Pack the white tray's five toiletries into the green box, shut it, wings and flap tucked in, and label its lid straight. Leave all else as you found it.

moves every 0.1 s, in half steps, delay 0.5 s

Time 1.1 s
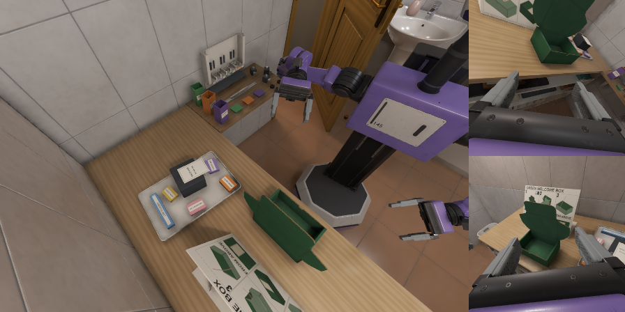C556 R540623370478530407403493521094e562658486 L629677304407536496482463591094e761636310

hold
R508494487502498499500 L494484496
R522484467504494501500 L484462491
R538470440508488499500 L474428486
R553458417510484498500 L465400485
R555456410512482498500 L465390487
R553460417510484498500 L468400488
R547464430508486499500 L472412489
R541466438506488500500 L474422488e452380545
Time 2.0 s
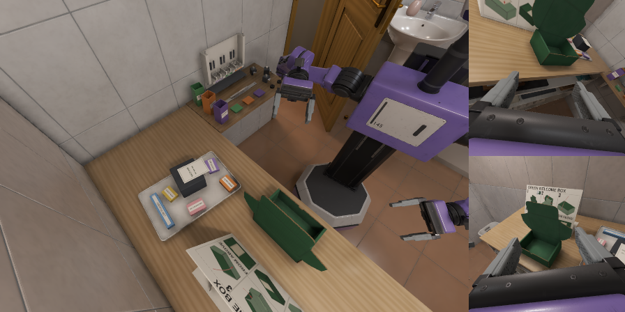C556 R543621366480532407402493518094e558652484 L627672303407536496482463591094e759631309

R533472450504490501500 L480436490e468422535
R526478461504492501500 L483448493e485466518
R522484467504494501500 L487458494e494488506
R521484469504494501500 L489462493e497494503
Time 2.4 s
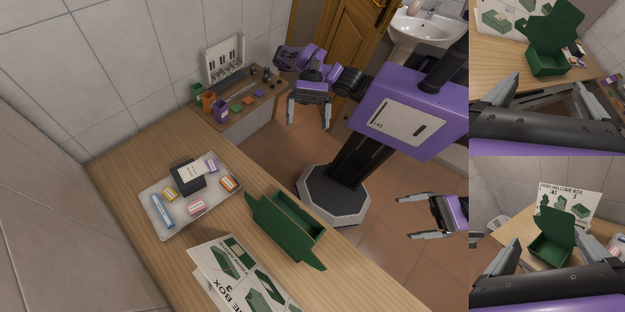C556 R551614352489539408401493509094e552633476 L621655301407537496482463591094e752609312

R520484472502494499500 L489464493e496496501
R518484472502494499500 L489464493e496496501
R518486472502494499500 L487466494e494494502
R525480459506492500500 L482450492e489486506
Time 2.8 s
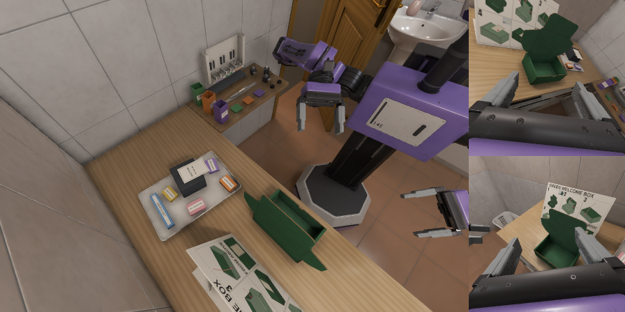C556 R556610344494542409400493503094e551623470 L618646300407536496482463591094e747598317

R538470440508488499500 L474426488e483478511
R545464430508486499500 L472414487e479472514
R543468436508488499500 L474420488
R529478456504492501500 L483444493
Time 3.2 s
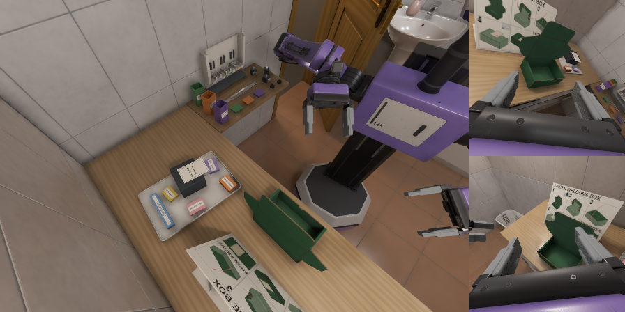C556 R559607339497543410400493500094e551617465 L616640299407536496482463591094e747597317

R515486477 L490468497
R505494492500498500500
L498496501
R500500500
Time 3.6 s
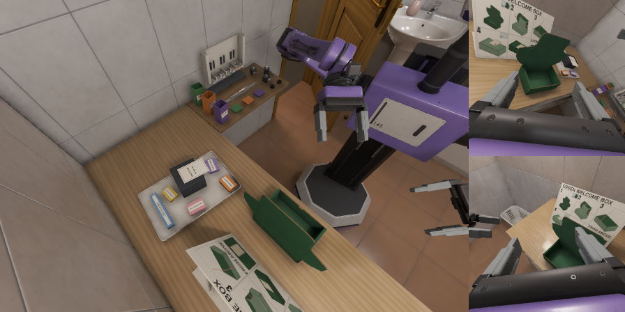C556 R566603329503548412400493493094e552607455 L612628297407537496481463591094e743593319

hold
hold
B501500496
B503500490
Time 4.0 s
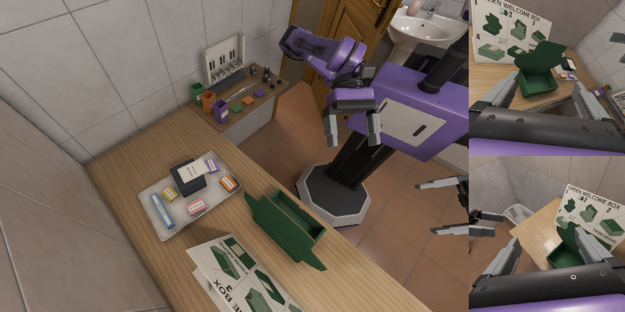C556 R568601326505549413401493491094e552605451 L611624296407536496481463591094e742592320

B506500482
B509500475
L496500499 B511500469
R496500501 B513500462
B515499456
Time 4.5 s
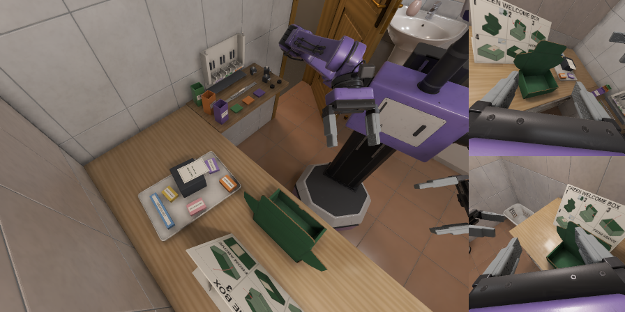C556 R567601327504549413401493492094e553605452 L609623297407536497483463591094e741592319

L499500503 B517499450
B519499445
B521499440
L498500501 B522499435
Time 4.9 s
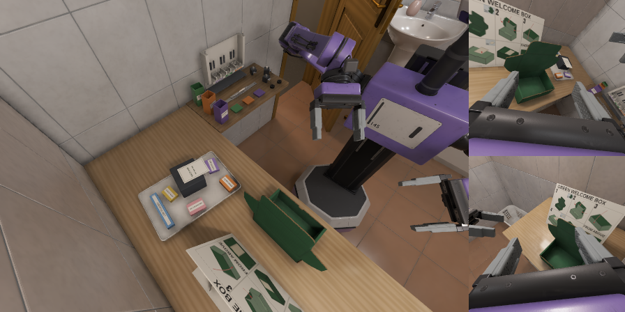C556 R556601333496549413400493500094e553605459 L596624299407536505490463592094e729592310

B524498430
R499500503 B525498425
B527498423
B527498421
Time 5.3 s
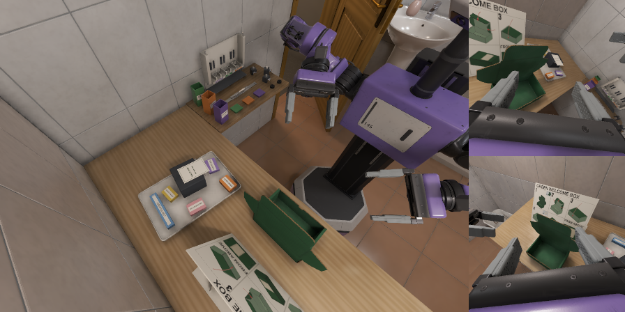C556 R537601350481549415402493519094e557605472 L570624309409536522507463593094e707592297

B528498418
R501500502 B529497415
B530497414
L499500503 B530497414
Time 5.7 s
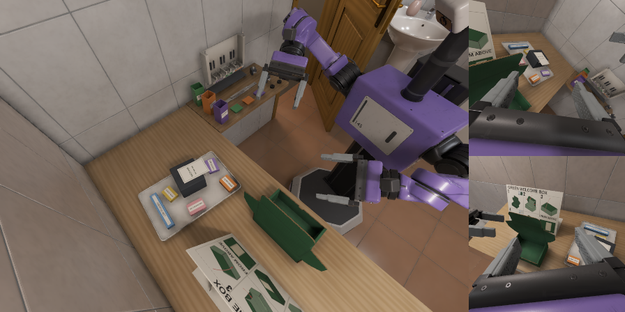C556 R521601370465549420407493537094e565605488 L545624324415536539525463589094e673592285

B530497415
B530497414
B530497415
B529497416
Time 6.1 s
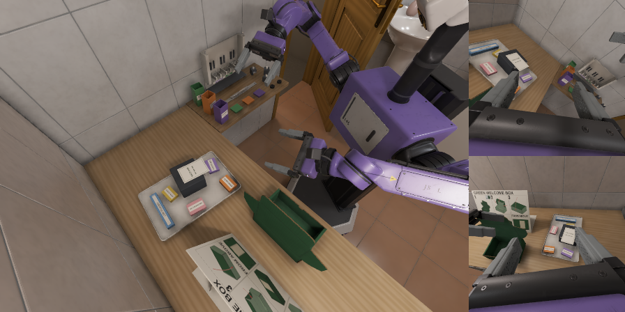C556 R506601401446549431419493559094e578605504 L518624349428536559546463580094e632592280

B528497418
B527498421
B526498425
B525498427
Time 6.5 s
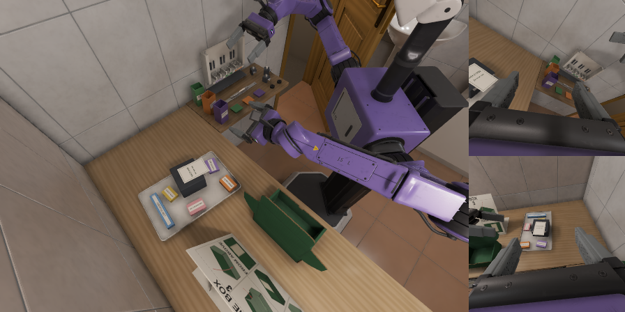C556 R499601434430549447437493577094e595605517 L498624382445536575565463566094e591592286

B524498429
B523498434
B521498439
R501500497 B519498445
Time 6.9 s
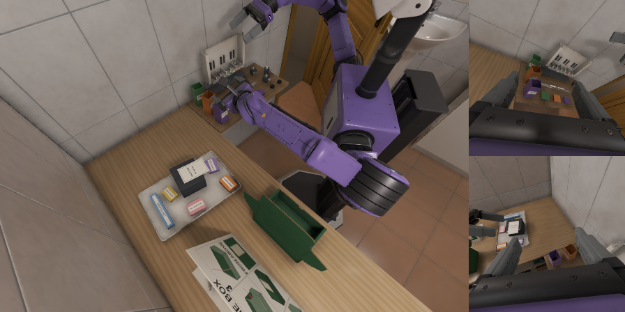C556 R500601466420549465457493590094e612605524 L487624416464536586579463549094e555592300

B517498451
B515499457
R499498498 L501498497 B512499463
B510499468
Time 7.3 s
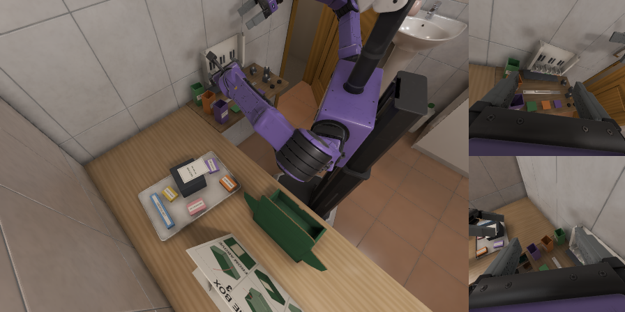C556 R507601493415549481475493597094e629605526 L484624446481536591587463532094e528592319

L501498496 B508499474
B506499481
R499500498 B504499488
R499500496 L499500496
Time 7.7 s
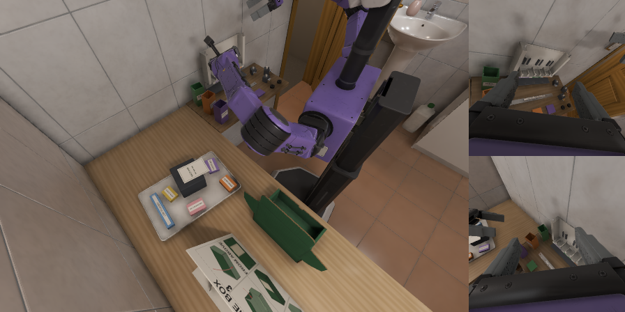C556 R514601508413549493488493599094e639605527 L485624465493536593590463521094e512592334

B500499501
B499499508
B499499515
B500499522
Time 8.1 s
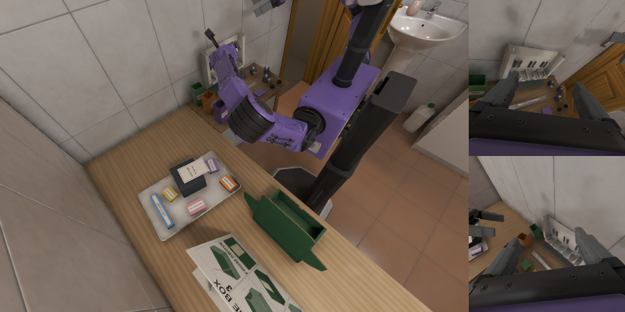C556 R518601515413549498494493600094e643605526 L487623473499536593592463516094e506592341

R497500499 B500499528
B500499535
L499500498 B500499540
B501499546
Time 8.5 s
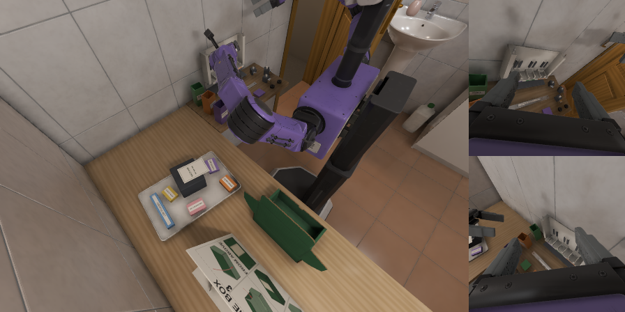C556 R516601513413549496491493599094e641605527 L485623470497536593591463518094e508592338

B500499551
L499500498 B500499557
R499500498 B500499561
B501499566
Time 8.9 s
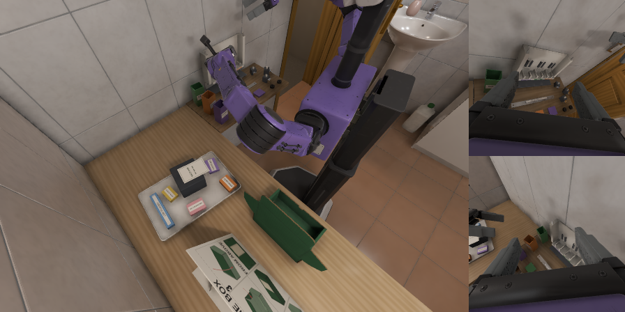C556 R506601504414549487482493598094e629605530 L480624458488536592589463526094e515592329

B501499570
R499500498 B501499574
L499500498e497504497 B501499577
Le496504495 B501499580
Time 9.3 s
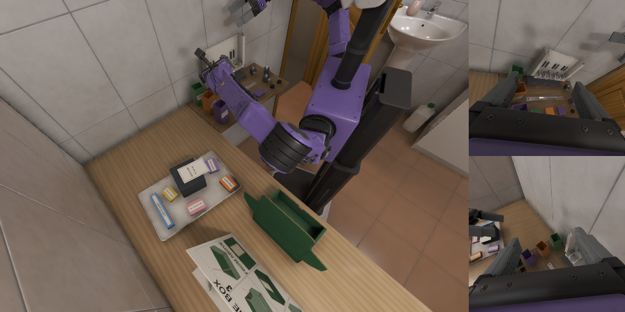C556 R491601487417549474466493594094e609605532 L473623438473536589584463540094e529592316

B501499583
B501499585
B501499586
R500498500 B501499587
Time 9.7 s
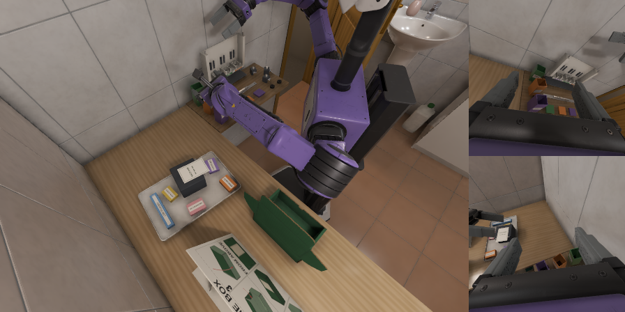C556 R477601461424549456447493585094e582605531 L469624409455536581573463557094e549592302

B501499588
B501498589
B501498589
B501498588
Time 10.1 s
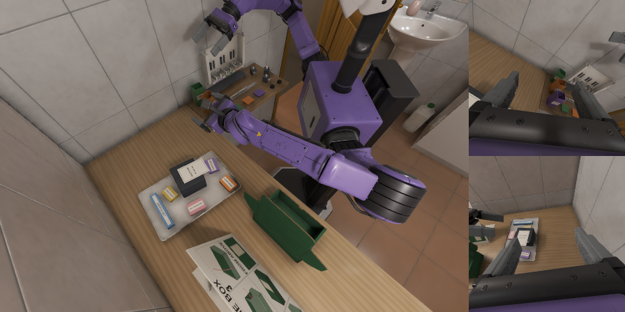C556 R467601428437549439428493569094e552605522 L473624376436536568557463573094e577593291

B502498586
B502498584
B502498583
B502498580
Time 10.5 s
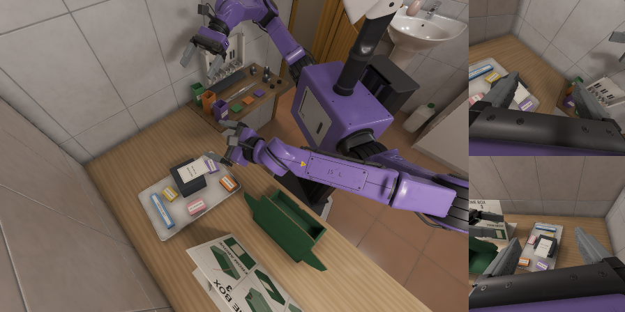C556 R467601392455549425413493548094e524604504 L485624343421536549536463586094e607593288

B502498577
B502498574
B502498570
B501497566
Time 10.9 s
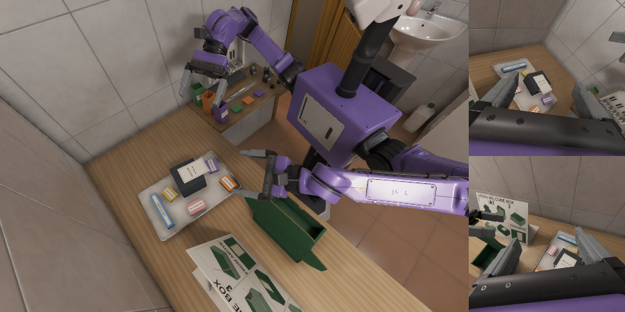C556 R474601359475549416403493525094e503604482 L505624316411536528514463592094e637593293

B501497562
R501500502 B501497556
L499500503 B501497550
B501497546
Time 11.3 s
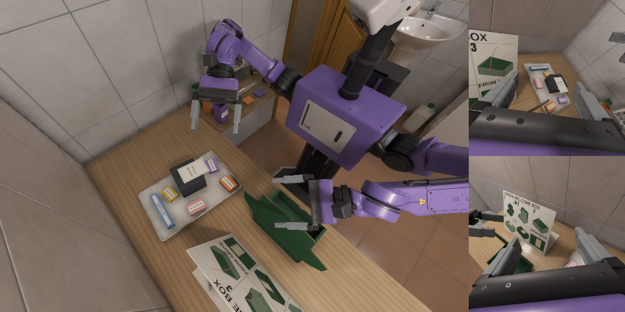C556 R490601329496549413400493501094e489604458 L529624295407536506491463592094e660593303

B501497540
R499500503 B501497535
B501497529
B500497523
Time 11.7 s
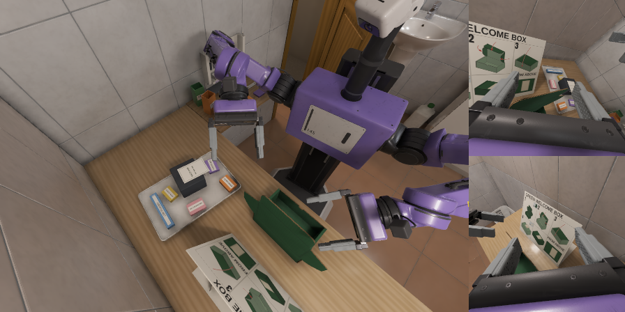C556 R502601314508549413401493487094e482604438 L546623285407536492478463590094e677593314

R498500501 L498500501 B500497516
R496500501 L496498501 B500497509
hold
R496500501
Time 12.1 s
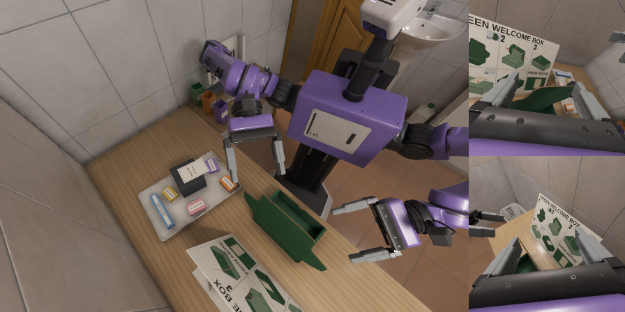C556 R512601304517549414403493477094e479605425 L559624280408536483469463587094e686593322

L500500500
hold
hold
hold
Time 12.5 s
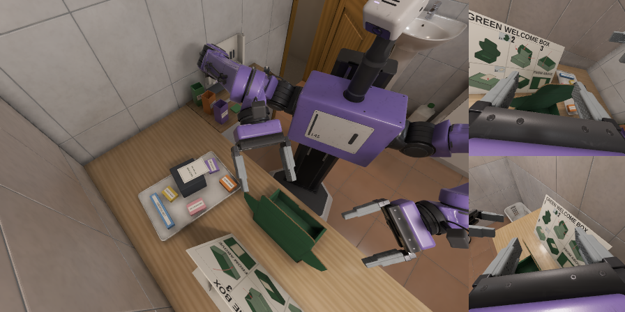C556 R515601301520549415404493473094e478605421 L563623279409536479466463586094e688592324

hold
B500500500
R497504499501500502500
R493510498503498503500
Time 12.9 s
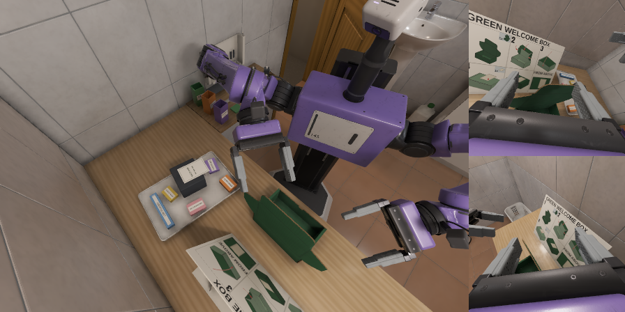C556 R515601301520549415404493473094e478605421 L563623279409536480466463586094e688592324

R485520495505498507500e491514488
R476530494508496510500e487524481
R466544493511496513500e483534476
R456556490514494516500e480540475
R446568492518494519500e479546471
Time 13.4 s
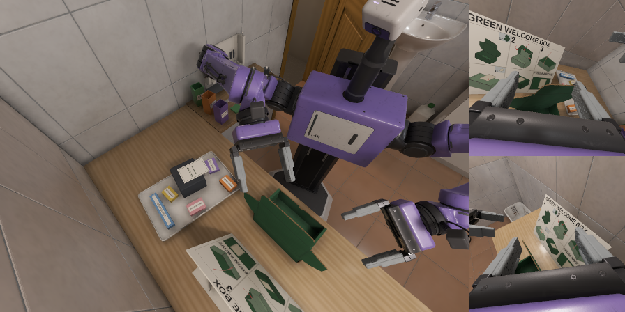C556 R515602300520549415404493473094e478605421 L563624278409536480466463586094e688592324

R434578494520494520500e477554472
R423590500524494519500e478562474
R413598506526494518500e477570478
R407608514530494517500e480574480
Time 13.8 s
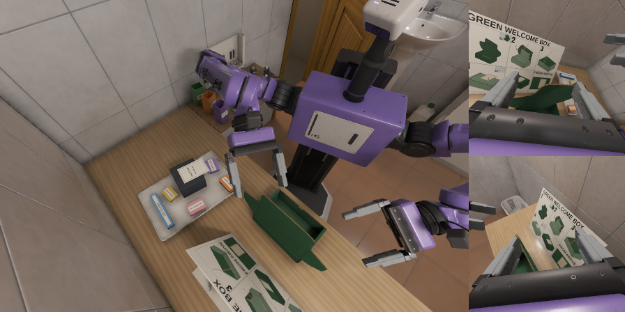C556 R510608299518555419405488470094e475610418 L563624279409536479466463586094e688592324

R400616523531494516500e483574487
R398624535535496513500e485578495
R397626546536496510500e488580502
R401626555536496506500e491578503
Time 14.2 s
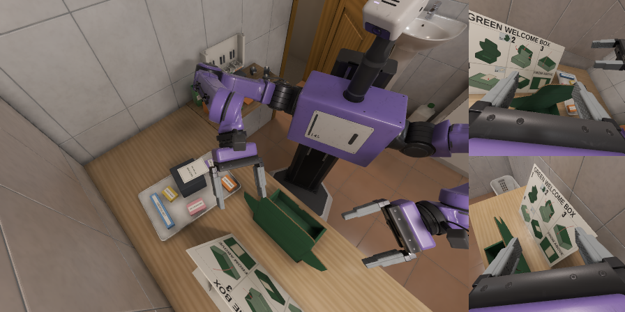C556 R498622299515567427408481465094e472619414 L563624279409536480466463586094e688592324

R406624564537498503500e493570511
R415620569537498502500e497564516 Le500500500
R425610574534500500500e500556517
R435598573532500499500e501550521
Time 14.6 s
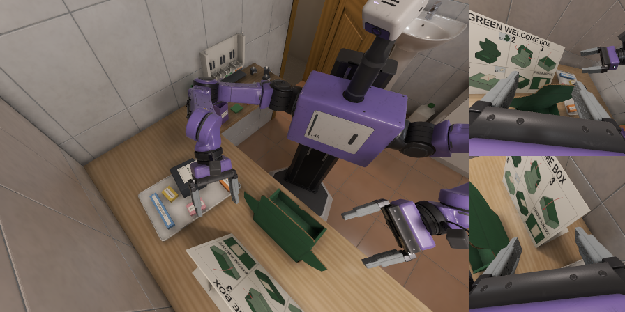C556 R479644305511582443411482457094e469632412 L563623279409536480466463586094e688592324

R446586568528500496500e502542518
R457572563524500496500e502532518
R468556552520500497500e503528514
R476538539514500497500e502518512
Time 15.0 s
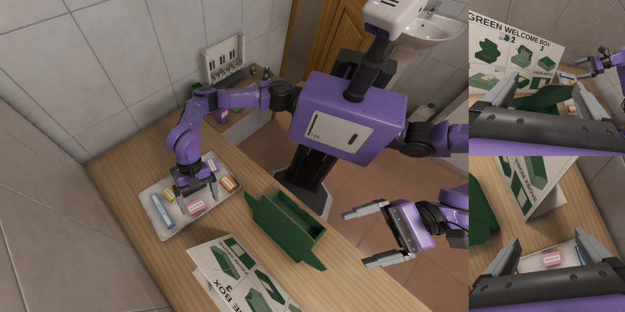C556 R466661315510590459412489454094e468644415 L563623278409536480466463586094e688592324

R485524524510500498500e502514506
Re501504502
hold
hold
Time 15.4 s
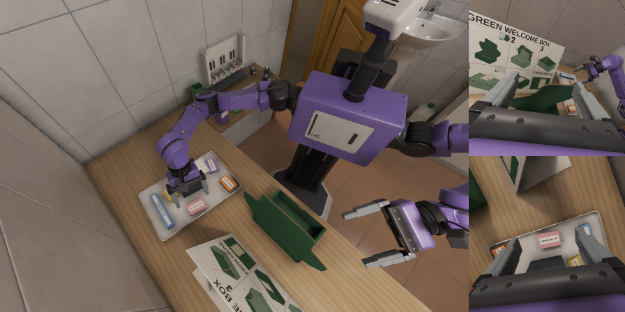C556 R458674325513595472412498453094e469650418 L563624279409536480466463586094e688592324

R500502500
R502522499
R502546499500498500496e500502513
R504576499500496500500e500500519
